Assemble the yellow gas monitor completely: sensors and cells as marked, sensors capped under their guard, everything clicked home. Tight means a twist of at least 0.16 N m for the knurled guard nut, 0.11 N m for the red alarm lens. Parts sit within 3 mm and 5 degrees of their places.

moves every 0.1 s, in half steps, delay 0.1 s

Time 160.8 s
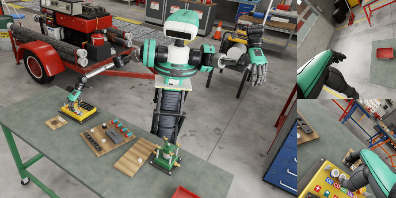C533 R387751583500600499451499413038t514521624i523573625m506574625r490540565l478540559e457688663 L628616488500600500493500600096t515512623i521394624m504394625r487393622l472396602e656630561

R582500433500492500500
R582500433499490498500
R582504433499490498500
R584504432499492498500
R584504432500492500500
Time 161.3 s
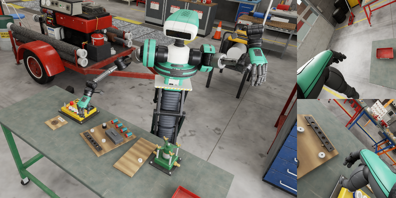C533 R409752566500600499458499409038t514521624i523573625m506574625r490540566l479539560e459692661 L628616488500600500493500600096t515512623i521394624m504394625r487393622l472396602e656629561

R582506433500492500500
R582506433500490500500
R581506431499490498500
R582506433499492498500
R582506433500492500500
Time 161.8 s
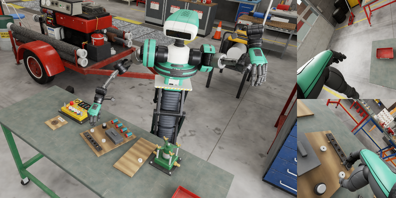C533 R431754548500600499465499406038t514521624i523573625m506574625r490540566l479539560e459698652 L628616488500600500493500600096t515512623i521394624m504394625r487393622l472396602e656629561

R584506432500490500500e497522452
R584506432500490500500
R582508433499492498500
R582508433499492498500
R583508435500490500500
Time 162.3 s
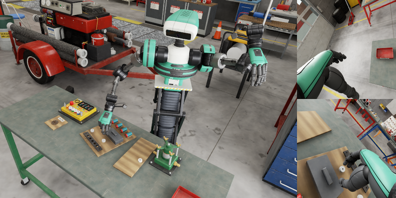C533 R451756532500600500472500404038t514521624i523573625m506574625r490540566l479539560e459704641 L628616488500600500493500600096t515512623i521394624m504394625r487393622l472396602e656630561

R583508435498490501500
R582510433497492499500
R584510432499492498500
R585510434500492500500
R583510435500490500500
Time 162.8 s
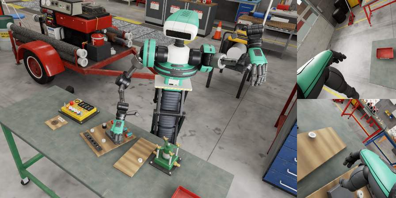C533 R475759513500600500480500402038t514521624i523573625m506574625r490540566l479539560e469713619 L628616488500600500493500600096t515512623i521394624m504394625r487393622l472396602e656629561

R583512435499490498500
R582512433497492499500
R581514436498492501500
R572514443498492501500
R559514454500494500500
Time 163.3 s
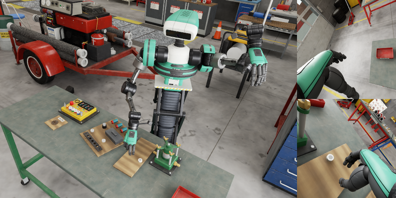C533 R495762497500600500487500401038t514521624i523573625m506574625r490540566l479539560e480715605 L628616488500600500493500600096t515512623i521394624m504394625r487393622l472396602e656630561

R542514468500496500500
R525512480
R510508490
hold
hold
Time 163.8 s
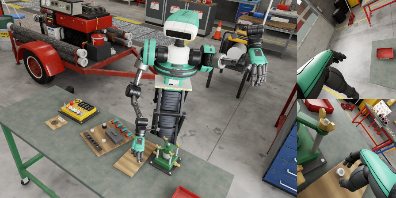C533 R505765489499600500491500400038t514521624i523573625m506574625r490540566l479539560e487714596 L628616488500600500493500600096t515512623i521394624m504394625r487393622l472396602e656630561

hold
R500506500499498498500
R502514499
R502520499
R502520499t501502500i500498500m500498500
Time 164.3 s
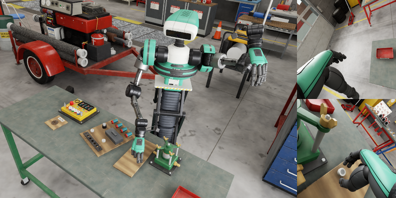C533 R505768489500600499491499400038t514521624i523573625m506574625r490540566l479539560e488714596 L628616488500600500493500600096t515512623i521394624m504394625r487393622l472396602e656630561

R500516500t501508500i500492500m500492500
R501510502t501511500i500489500m500489500
R501506502t500502500i500498500m500498500
Rt500505499i500498499m500499499r500500499l500500499
Rt501510498i500497499m500497499r500500497l500500497
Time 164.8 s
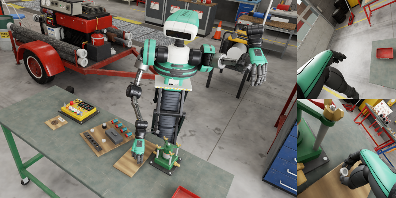C533 R506770489500600499492499400024t515527624i524566625m506566625r490540566l479539560e488714596 L628616488500600500493500600096t515512623i521394624m504394625r487393622l472396602e656629561

Rt501513497i499493499m500494499l501500497
Rr500500497
Rt501512497m500496499r500500497l501501497
R497500499t501512497i499495499m500495499
R495490503r500500497
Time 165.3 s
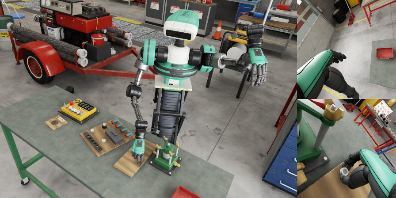C533 R506770489500600499492499400019t515530624i523564625m506564625r491540561l479540555e488714596 L628616488500600500493500600096t515512623i521394624m504394625r487393622l472396602e656630561

R489480508i500494498m500495498r500500497l500500498
R472472524500504500500l500500498
R449472541500506500500r500501497l500500498
R430472556500506500500
R419474564500508500500
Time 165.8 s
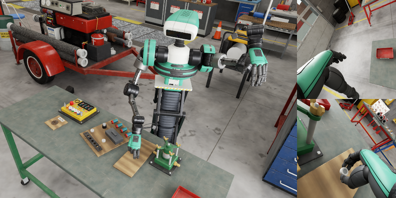C533 R498765495500600499489499401019t515530624i524564625m506564625r491540558l479540553e483715601 L628616487500600500493500600096t515512623i521394624m504394625r487393622l472396602e656630561

R414478569500508500500r499501499l500501499
R414480569500508500500
R414482567502508499500
R414482567502510499500r500501499l500501499
R414484569500510500500
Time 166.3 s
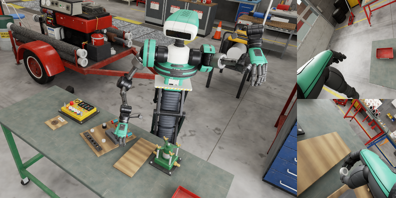C533 R475759513500600499481499402019t515530624i524564625m506564625r490541557l479541552e469712620 L628616488500600500493500600096t515512623i521394624m504394625r487393622l472396602e656630561

R414484569501508502500
R413486570503508501500
R413486570502510499500
R413488570500510500500
R414488569500508500500
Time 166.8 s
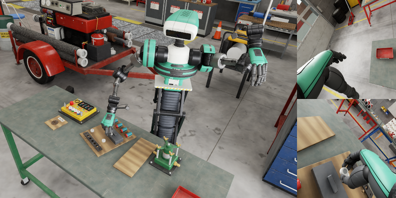C533 R449755533500600499472499404019t515530624i524564625m506564625r490542556l478542551e458702642 L628616488500600500493500600096t515512623i521394624m504394625r487393622l472396602e656630561

R413488570501508502500
R413488570501508502500
R414490572503510501500
R414490572502510499500
R414492572500508500500
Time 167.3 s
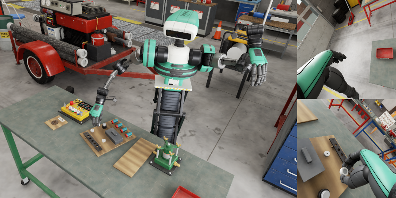C533 R426752551500600499465499406019t515530624i524564625m506564625r490542556l478542551e456693656 L628616488500600500493500600096t515512623i521394624m504394625r487393622l472396602e656630561

R413492570500508500500
R414492569501510502500
R414492569501510502500
R415494571500508500500
R415496571502508499500
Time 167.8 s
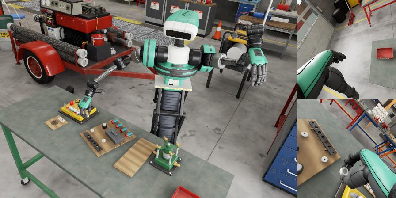C533 R403750570500600498458499409019t515530624i524564625m506564625r490542556l478542551e457688663 L628616488500600500493500600096t515512623i521394624m504394625r487393622l472396602e656630561

R414496572503508501500
R413496570501508502500
R414500569500510500500
R414502569500510500500
R414502569501508502500t502512497i498494498r500501500
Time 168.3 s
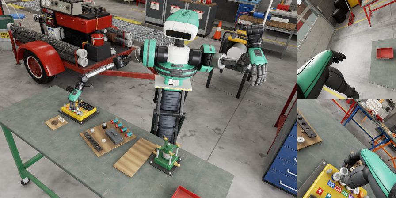C533 R380749588500600499450499413019t515530624i524564625m506564625r490542556l478542551e455687662 L628616488500600500493500600096t515512623i521394624m504394625r487393622l472396602e656630561

R417506570501508502500
R426512561501508502500
R441516550500508500500
R461520533
R476522520
